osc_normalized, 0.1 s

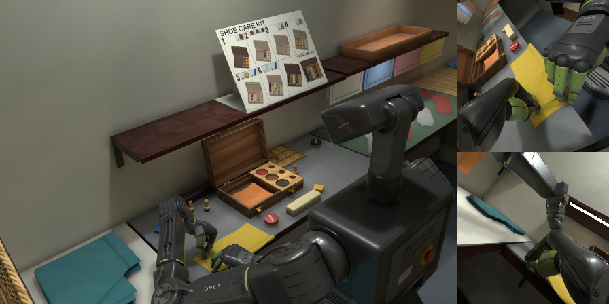R 425 153 16, 64 30 -70, 63 31 71, 0, tips 14 36 125, 24 47 125, 7 49 126, -10 43 56, -22 42 51. L 502 134 16, 0 14 -99, 0 99 14, 0, tips 14 -39 126, 22 -44 123, 3 -49 126, -10 -40 60, -21 -40 55. Base. Camera -331 658 913, 69 -54 -48, -64 -77 -6

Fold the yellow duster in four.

[0.000, 0.000, 0.000, 0.000, 0.000, 0.000, 1.00, 0.000, 0.000, 0.000, -0.002, -0.008, -0.001, -0.006, -0.005, -0.001, 0.000, 0.000, 0.000, 0.000, 0.000, 0.000, 0.000, 0.000, 0.000, 0.000, 0.000, 0.000, 1.00, 0.000, 0.000, 0.000, 0.001, -0.009, 0.003, 0.000, -0.006, 0.002, 0.000, 0.000, 0.000, 0.000, 0.000, 0.000, 0.000, 0.000, 0.000]
